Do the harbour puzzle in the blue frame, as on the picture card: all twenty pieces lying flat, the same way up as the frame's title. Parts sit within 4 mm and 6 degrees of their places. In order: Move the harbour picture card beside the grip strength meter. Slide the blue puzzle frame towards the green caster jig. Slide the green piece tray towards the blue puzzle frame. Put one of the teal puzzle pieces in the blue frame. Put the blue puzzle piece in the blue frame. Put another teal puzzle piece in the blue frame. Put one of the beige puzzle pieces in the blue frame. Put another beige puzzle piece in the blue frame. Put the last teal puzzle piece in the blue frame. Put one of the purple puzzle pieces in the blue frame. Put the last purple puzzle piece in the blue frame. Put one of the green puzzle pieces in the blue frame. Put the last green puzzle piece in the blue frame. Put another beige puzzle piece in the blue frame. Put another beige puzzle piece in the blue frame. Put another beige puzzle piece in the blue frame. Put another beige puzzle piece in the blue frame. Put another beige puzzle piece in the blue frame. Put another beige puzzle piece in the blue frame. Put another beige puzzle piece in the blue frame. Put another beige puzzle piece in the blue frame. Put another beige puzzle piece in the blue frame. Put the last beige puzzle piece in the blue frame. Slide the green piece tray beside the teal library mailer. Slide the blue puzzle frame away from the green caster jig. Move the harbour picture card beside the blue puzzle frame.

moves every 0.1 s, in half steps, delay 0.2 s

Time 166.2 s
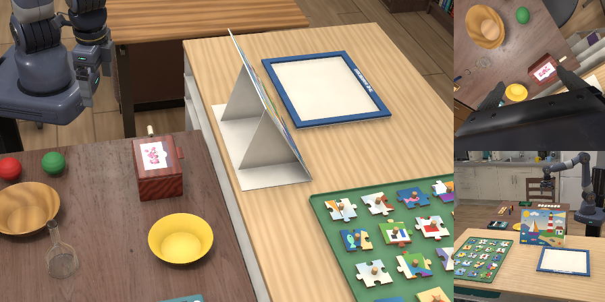C542 R434695516499600500518500598110e388616584

hold
R500496500
R500484500e500486500
R500470500e500468500
R500458500e500458500
R498450501e499458503
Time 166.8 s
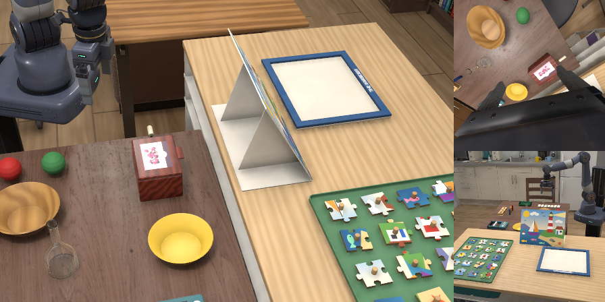C542 R434692516499600500518500598110e388615584

R498450501e499460503
R500456500e500460500
R500460500e500458500
R500462500e500458500
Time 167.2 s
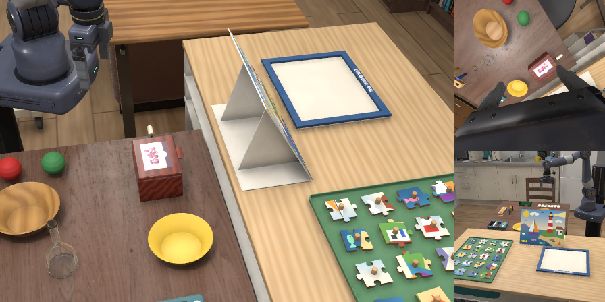C542 R434680516499600500518500598110e388603584

R500458500e500458500
R500458500e500458500
R498458501e500458500
R498460501e500458500
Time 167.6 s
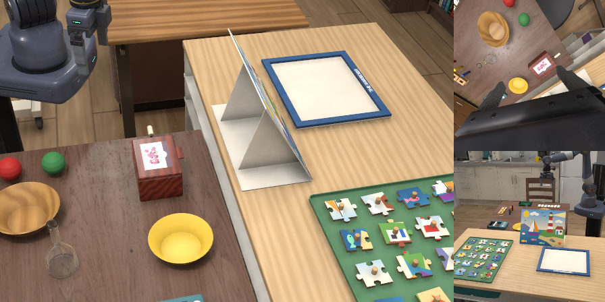C542 R434673516499600500518500598110e388597584

R500464500e500458500
R501474502e501462497
R501488502
hold
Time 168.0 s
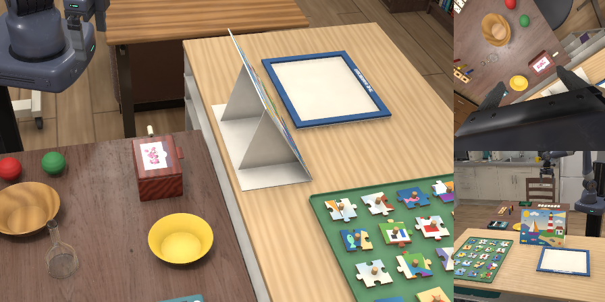C542 R434664516500600500518500598110e388587584

hold
hold
hold
hold
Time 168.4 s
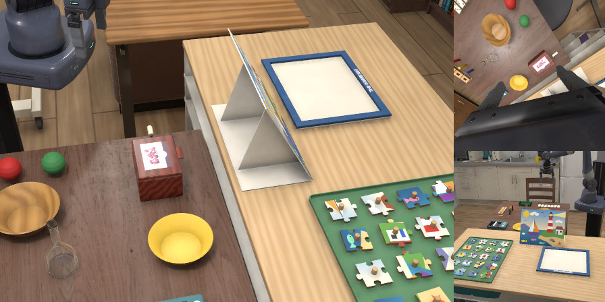C542 R434664516499600500518500598110e388585584

B503498494
B509495483
B517491471
B523487459
B528483449
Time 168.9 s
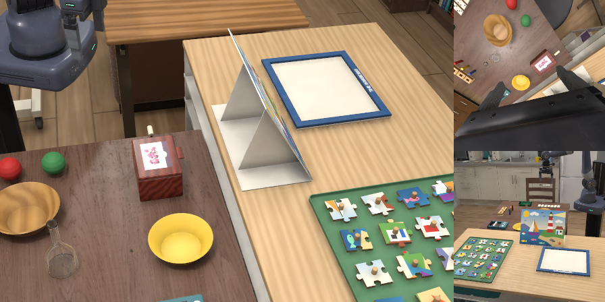C542 R433663512500600500522500598110e389585582

R499500498 B533480440
B537478432
B539476428
B540475425
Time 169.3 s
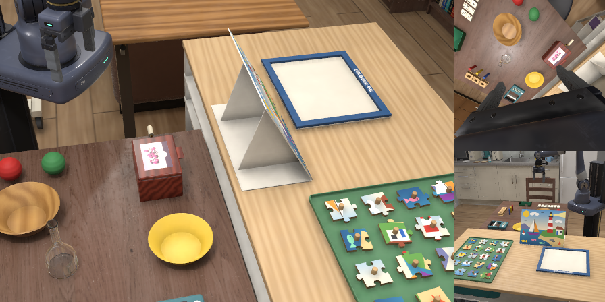C542 R427664487499600500540500592110e398585564

B541474425
B540475426
B538477430
B534480438
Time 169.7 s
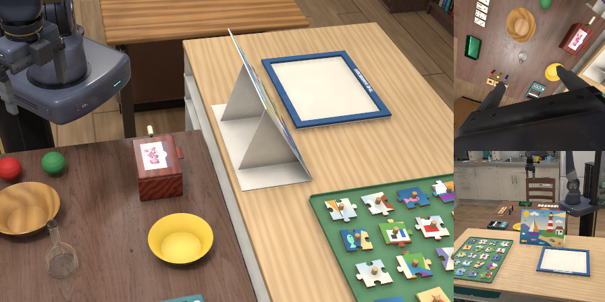C542 R416664464500600500557500582110e402585548

B529482446
B524486456
B518490467
B512493479
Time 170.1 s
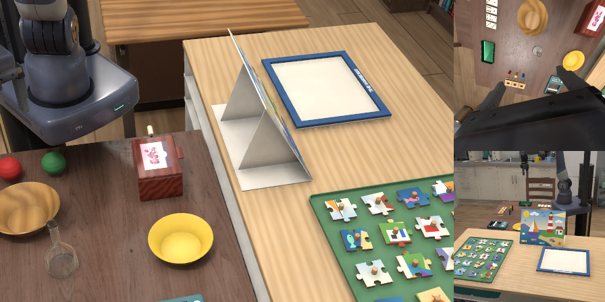C542 R400664443500600501572500569110e403585526

B505497492
hold
hold
hold
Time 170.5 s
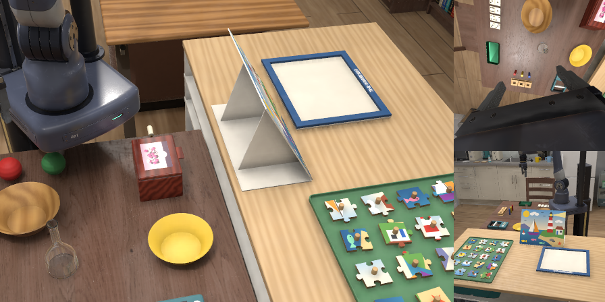C542 R397664440500600500575500566110e403585522

hold
R509500509499502498460
R522502521501504497460
R539504537502506495460
R554508552501508493462
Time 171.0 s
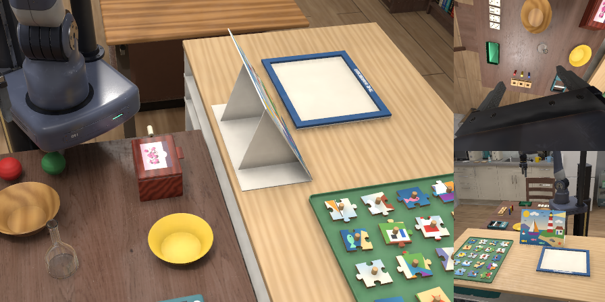C542 R398664440500600500575500566107e403585523

R572510568500512489500
R586510580501514487500
R590510582502514486500
R592512583502514486500
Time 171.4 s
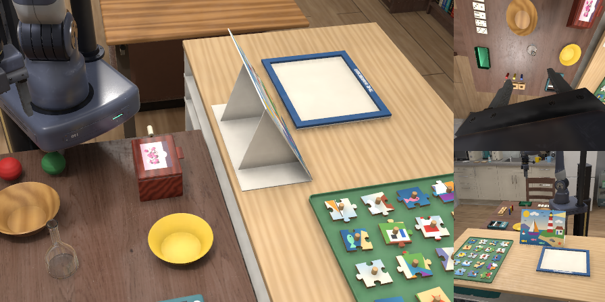C542 R412666453507600500580495560066e404583536

R591512584501514487500
R590512582501514487500
R590512582502512484500
R592512583502512484500
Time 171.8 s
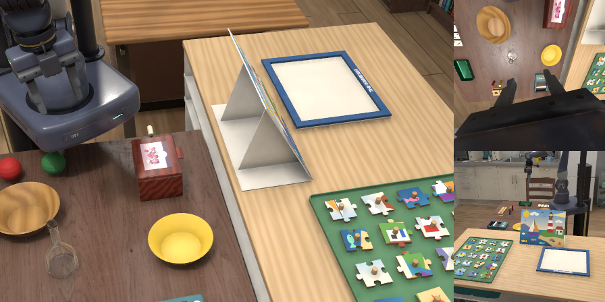C542 R433669471516599499585487551060e401583550

R592510582500514485500
R592510582500514485500
R591510580501512487500
R592510582500512485500
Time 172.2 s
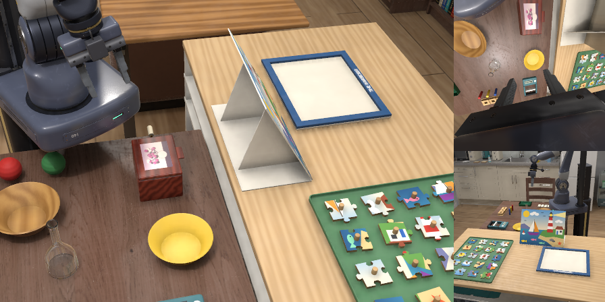C542 R450671487524597497588479543060e395584557

R592510582500512485500
R592512582500512485500
R593512579500512485500
R593512581500512485500
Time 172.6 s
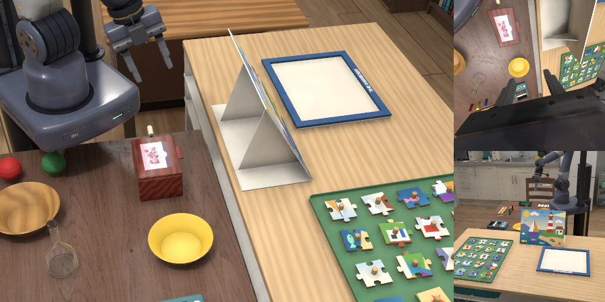C542 R473674507534594492589470534060e387585551

R593512581500510485500
R592514582498510486500
R592518582498510486500
R591522580498510486500
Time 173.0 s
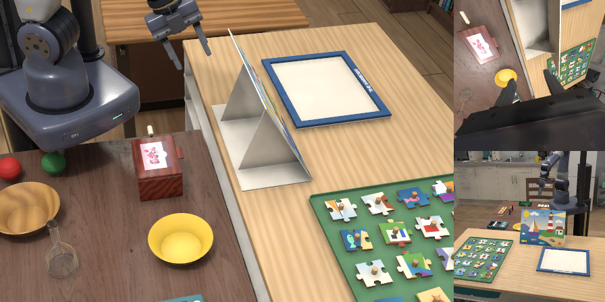C542 R493677524543590487588462527060e397583542

R580526569499510487500
R562526555498508490500
R543526538499504492500
R528522523499502494500
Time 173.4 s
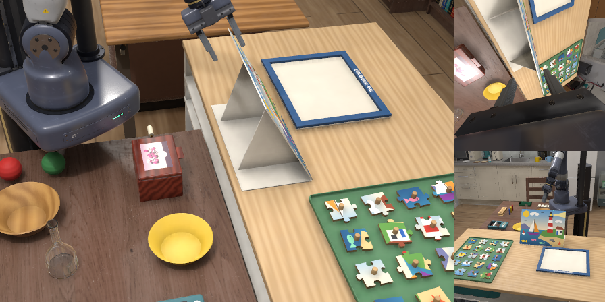C542 R511682541549585481587455521060e415583543

R513512509
hold
hold
hold
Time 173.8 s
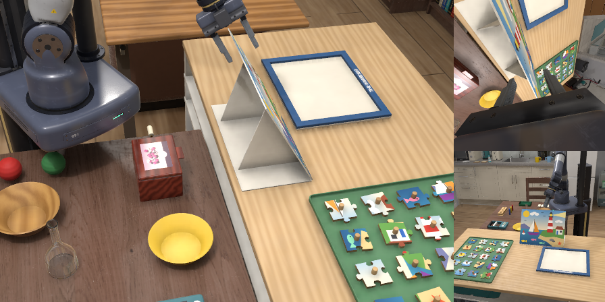C542 R517686545551583480586452520060e421584545

hold
hold
R496498495
hold
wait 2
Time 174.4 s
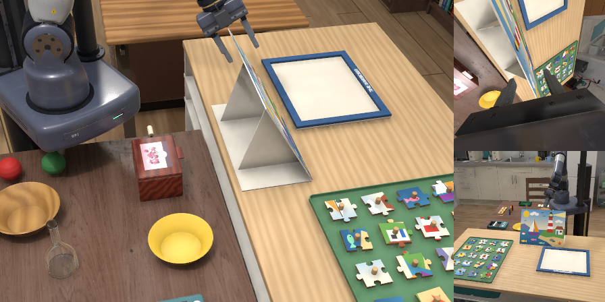C542 R516686545551583480585452520060e421584544

R499524494500500500476
R504548489
R512552488
R521546488
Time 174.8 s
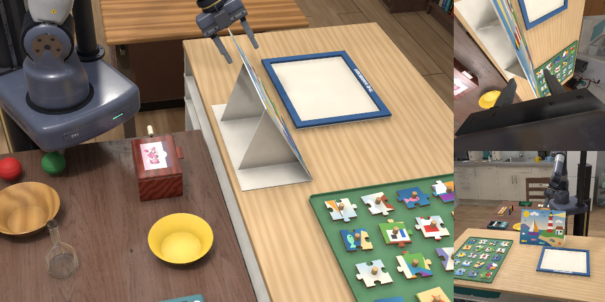C542 R516688544552583480585452520059e422585545

R524540489
R520534491
R515524493
R508514494
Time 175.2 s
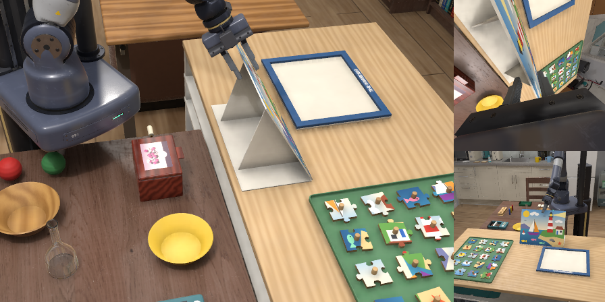C542 R521699542551583480586452520036e433588546

R503506497
hold
hold
hold
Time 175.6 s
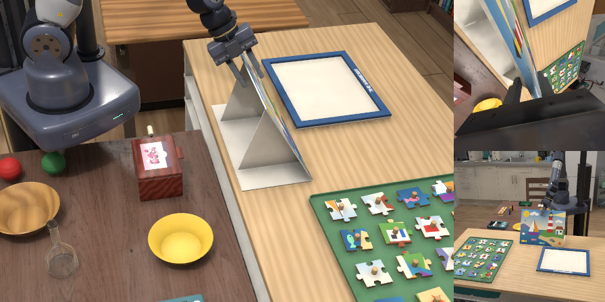C542 R523703541551583480585452520036e438589546

hold
R497498499500500500464
hold
hold
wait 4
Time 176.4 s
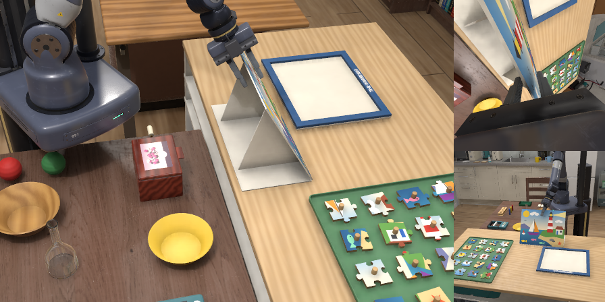C542 R523703541551583480586452520024e438589546

hold
hold
hold
R497500497
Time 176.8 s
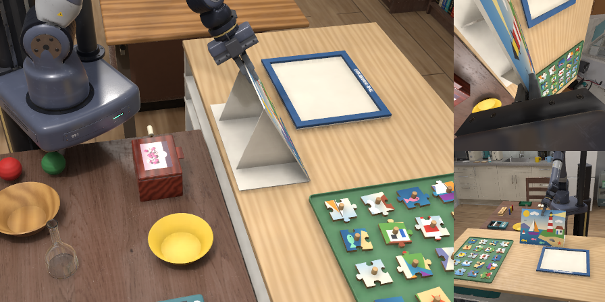C542 R523702541552583480585451520003e438589546

R497494497
R493484494
R488474488
R483468472
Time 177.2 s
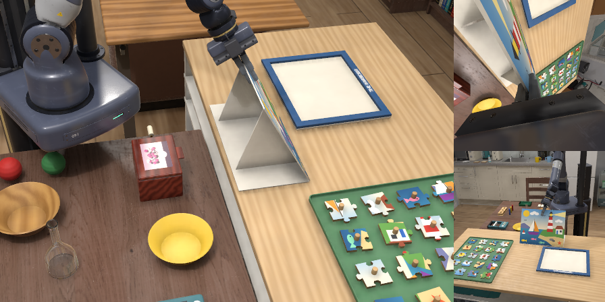C542 R523702541552583480585452520003e437589546

R478468457
R477474440
R481482423
R488490411
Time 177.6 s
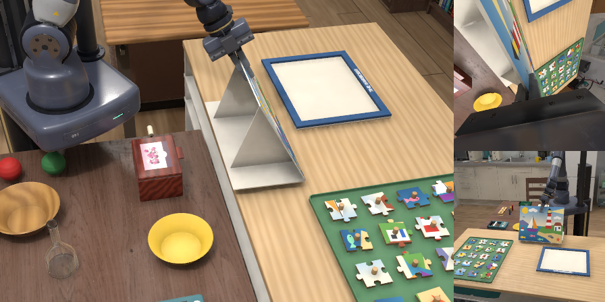C542 R520697535551584480586453520003e430587543

R498496402
R509498399
R517500400
R521498405
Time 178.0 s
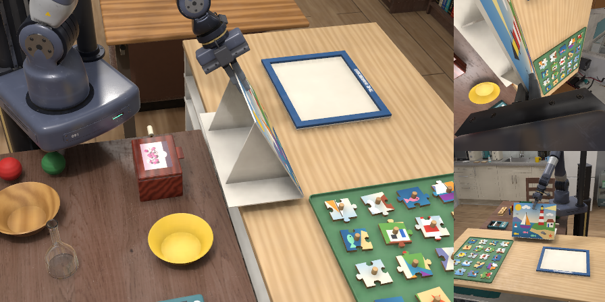C542 R517695517551584481586452520003e427586538

R521498405
R521498405
R521500405
R522500407
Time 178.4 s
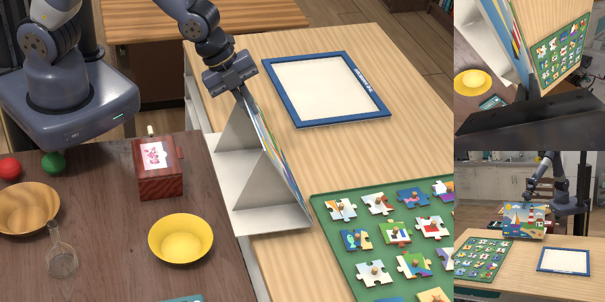C542 R522695496551584481586452520003e433588530

R521500410
R520498408
R520498408
R522498407
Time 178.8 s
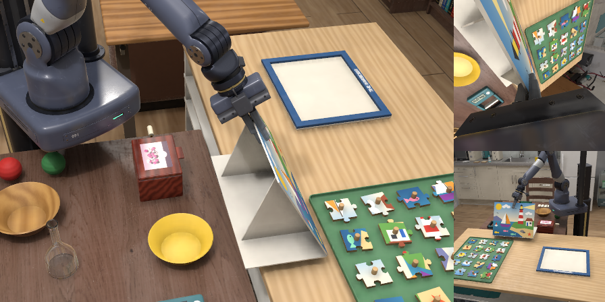C542 R526696475551584481586453520003e440593520

R522500407
R520500408
R521498410
R521496410
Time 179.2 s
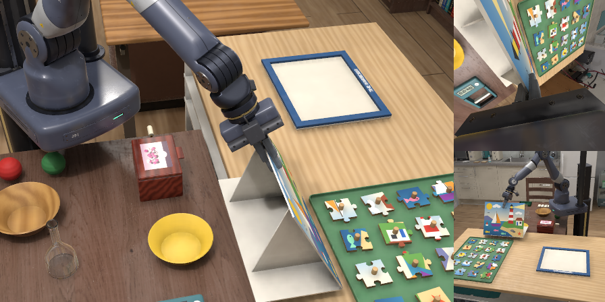C542 R531696454551584481586453520003e446600509

R522498407
R520500412
R517502416
R515506425
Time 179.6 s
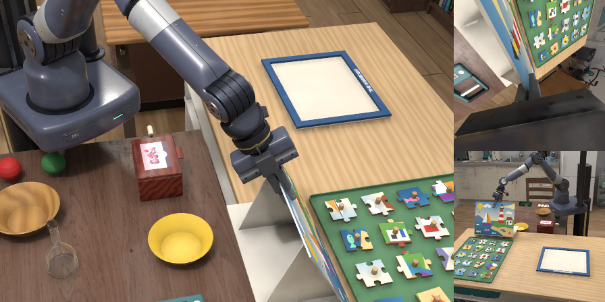C542 R537697431550584481586453520003e452612494

R515510436
R511512451
R507514466
R504512480
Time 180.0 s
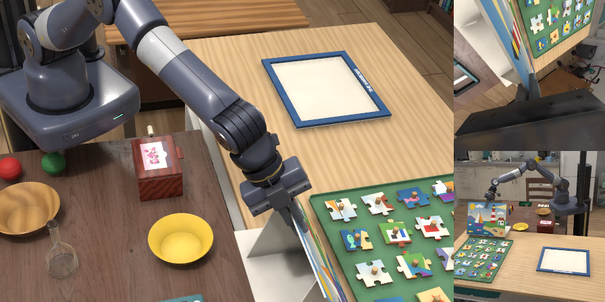C542 R540699417551584481586453520003e455622487

R500510491499500498500
R498506496
R497506499
hold
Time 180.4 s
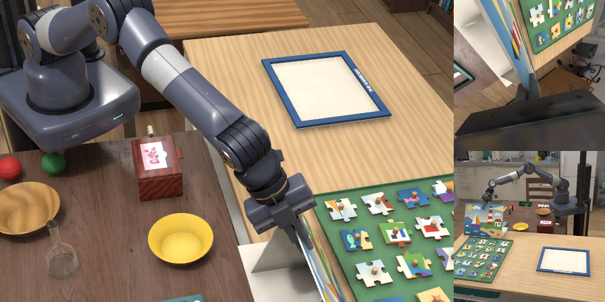C542 R542702412551584480586452520003e457628483

hold
hold
R498502501500500500540
R498502501500500500540
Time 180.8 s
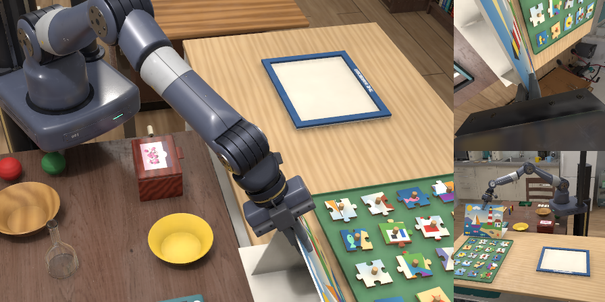C542 R541703411552583480585452520003e457628483

R498500501500500500540
hold
hold
hold
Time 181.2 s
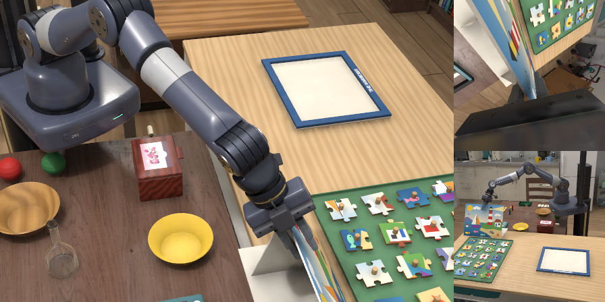C542 R542703411552583480585452520027e457628483

hold
hold
R496496502
R489484505
R480468509
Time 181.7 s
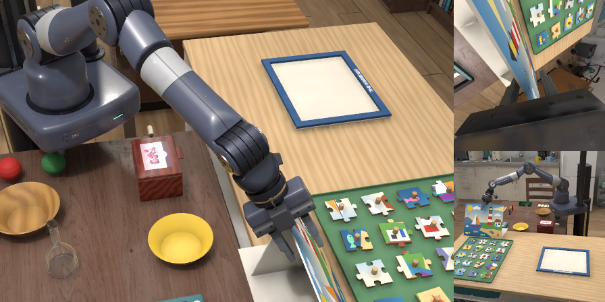C542 R541703411552583480585452520045e457628483

R470452511
R462444513
R465446514
R473456512
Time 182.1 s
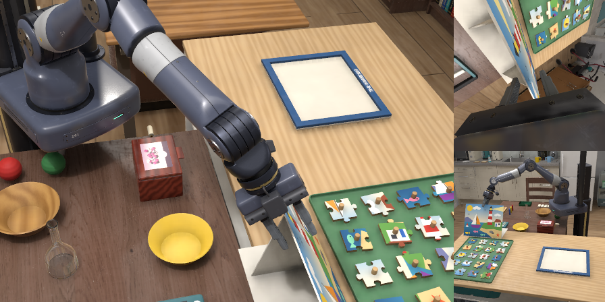C542 R536694414552583480585452520045e452619486

R485476507
R492492501
hold
R498498501
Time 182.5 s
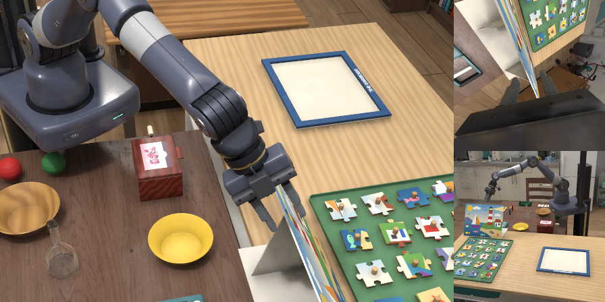C542 R532688415552583480585452520045e449615489

R499496503
R499494512501500502500
R499490527
R501488550500500504500
R502488572501500506500
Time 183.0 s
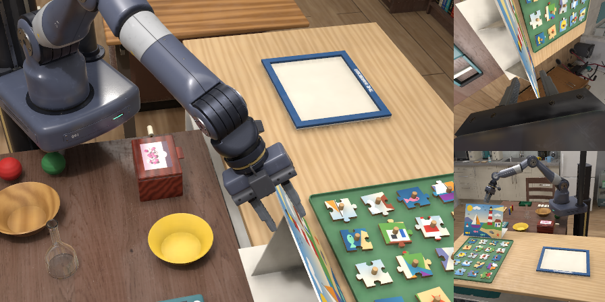C542 R532688417551584481586452520045e449613490

R504490592503500507500
R504494610504500509500
R505498618504500509500
R504500617504500509500
